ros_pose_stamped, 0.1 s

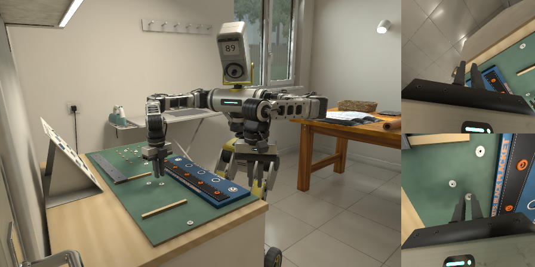R 542 -79 854, 0 0 -100, -99 16 0, 14. L 555 335 930, 0 0 -100, 37 -93 0, 14. Base. Camera 1158 608 1245, -77 -59 -25, -60 80 -4
right_pose: {position: {x: 0.5421, y: -0.0789, z: 0.8540}, orientation: {x: -0.649, y: 0.761, z: 0.001, w: 0.001}}
right_gripper: {position: 0.0136}
left_pose: {position: {x: 0.5551, y: 0.3351, z: 0.9305}, orientation: {x: 0.982, y: 0.188, z: -0.002, w: 0.001}}
left_gripper: {position: 0.0137}
base: {forward: 0.0000, left: 0.0000, turn_left: 0.000}

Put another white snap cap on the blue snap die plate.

right_pose: {position: {x: 0.5424, y: -0.0732, z: 0.8370}, orientation: {x: -0.652, y: 0.758, z: 0.001, w: 0.001}}
left_pose: {position: {x: 0.5552, y: 0.3350, z: 0.9306}, orientation: {x: 0.982, y: 0.188, z: -0.001, w: 0.001}}
